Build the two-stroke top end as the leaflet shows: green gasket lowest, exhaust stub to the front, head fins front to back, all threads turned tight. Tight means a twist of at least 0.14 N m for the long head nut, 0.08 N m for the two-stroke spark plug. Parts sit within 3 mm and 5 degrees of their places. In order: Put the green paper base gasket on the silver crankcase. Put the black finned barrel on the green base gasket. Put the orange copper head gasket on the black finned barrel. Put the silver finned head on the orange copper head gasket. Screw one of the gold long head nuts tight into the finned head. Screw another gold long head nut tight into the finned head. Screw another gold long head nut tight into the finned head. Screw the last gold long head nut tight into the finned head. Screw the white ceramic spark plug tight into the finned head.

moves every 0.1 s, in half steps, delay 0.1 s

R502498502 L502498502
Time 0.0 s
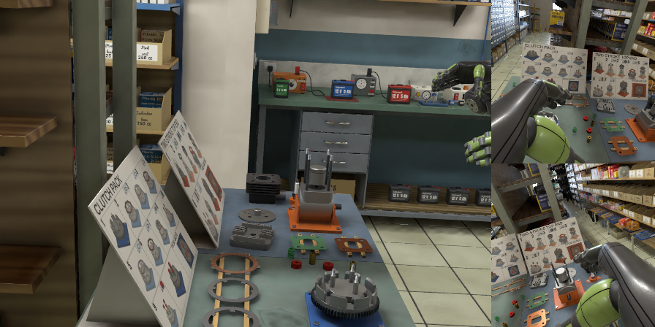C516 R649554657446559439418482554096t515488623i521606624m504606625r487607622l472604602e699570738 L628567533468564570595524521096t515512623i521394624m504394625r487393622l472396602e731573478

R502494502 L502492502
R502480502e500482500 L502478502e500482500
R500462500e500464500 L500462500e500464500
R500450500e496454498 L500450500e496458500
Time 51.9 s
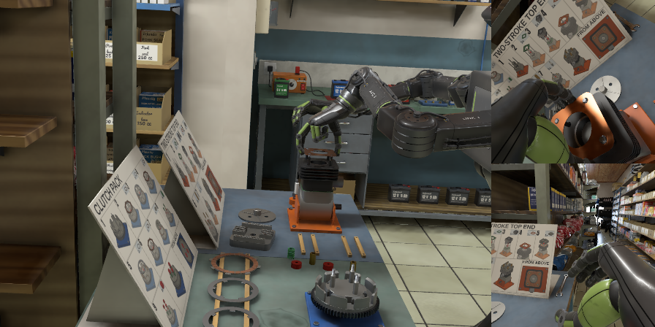C516 R557599727453562438414452517047t515516624i521578626m504578626r487578622l472580609e669567779 L557599648498600492600502500081t515501624i524405625m506405625r490457556l478458551e601570579

L498498498
L498500496
hold
L502500496t502485501m500502500
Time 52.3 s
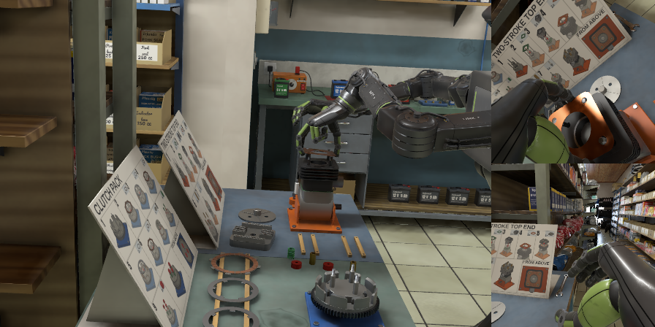C516 R557599727453562438414452517047t515516624i521578626m504578626r487578622l472580609e669567779 L557600648498600492600502500078t515501624i523406625m506408625r490457556l478458551e601570579

L502500496
L504500496
hold
L502498500
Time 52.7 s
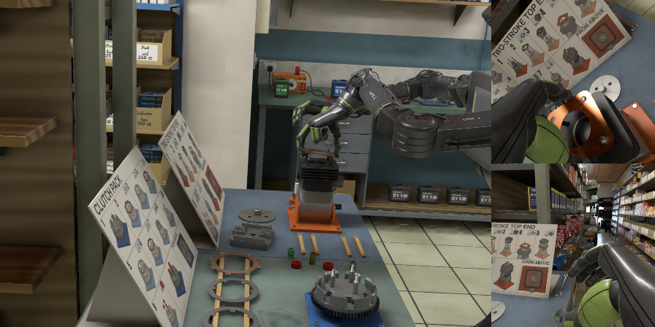C516 R557599727453562438414452517047t515516624i521578626m504578626r487578622l472580609e669567779 L558600648498600492600502500077t515500624i523406625m506409625r490457556l478458551e602570579

Lm500502500
L500500500
L498500498
L500502498
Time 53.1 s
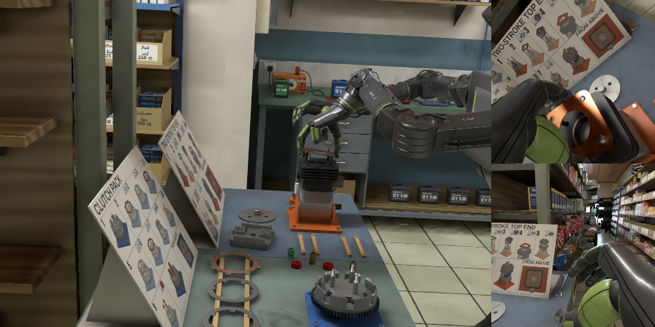C516 R557599727453562438414452517047t515516624i521578626m504578626r487578622l472580609e669567779 L557600648498600492600502500076t515500624i523406625m506410625r490457556l478458551e602570579

L500502498
L500504498
hold
hold
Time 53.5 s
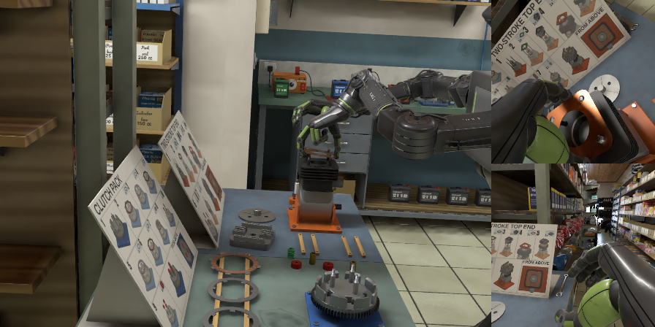C516 R557599727453562438414452517047t515516624i521578626m504578626r487578622l472580609e669567779 L557601648498600492600502500076t515499624i523407625m506410625r490457556l478458551e602571579

hold
L500488498
L500480498
L500474498
L500474498
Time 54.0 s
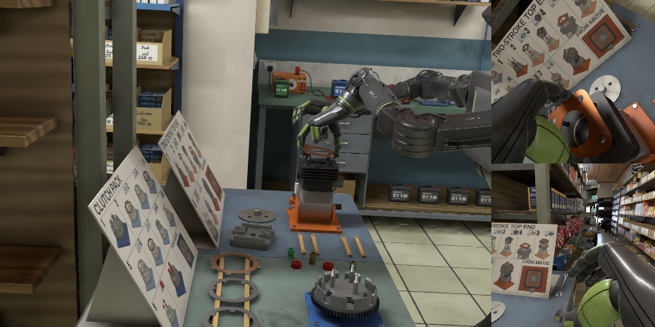C516 R557599727453562438414452517047t515516624i521578626m504578626r487578622l472580609e669567779 L557599648498600492600502500076t516500624i523407625m506410625r490457556l478458551e601570579

L502482498
hold
L502496498
Lt500488501i499508502
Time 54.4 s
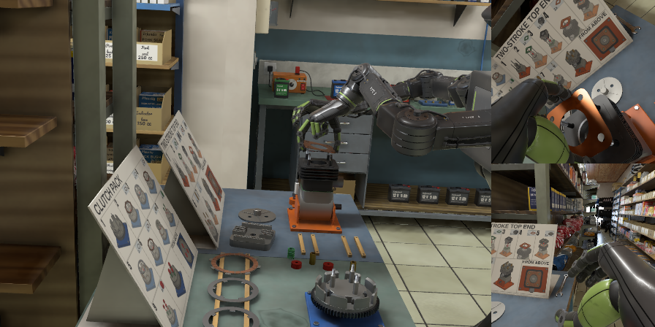C516 R556599727453562438414452517047t515516624i521578626m504578626r487578622l472580609e669567779 L557597648498600492600502500075t516498625i524406625m506410625r490457556l478458551e601569580

hold
L504498498500500490500e498480504
L504498500500500482500e496468506
L502496500500500478500
